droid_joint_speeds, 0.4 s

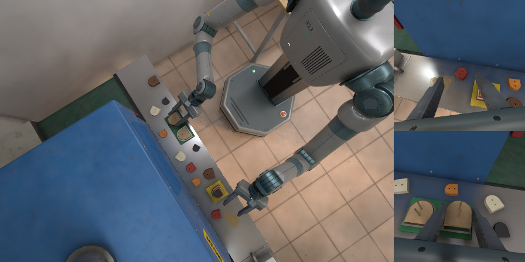R joints 28 25 -52 113 1 -84 56, 636 -119 61, 70 0 -72, 0 -100 0, 55. L joints 16 20 -3 123 3 -98 27, 632 380 162, 64 24 -73, 35 -94 0, 68. Torso joints 726. Base. Camera 640 79 1143, -6 -8 -100, -84 54 1

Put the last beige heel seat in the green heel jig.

[-0.03, 0.00, -0.01, -0.04, -0.03, 0.05, 0.01, 0.65, 0.00, 0.00, 0.00, 0.00, 0.00, 0.00, 0.00, 0.47, 0.000, 0.000, 0.000, 0.000]
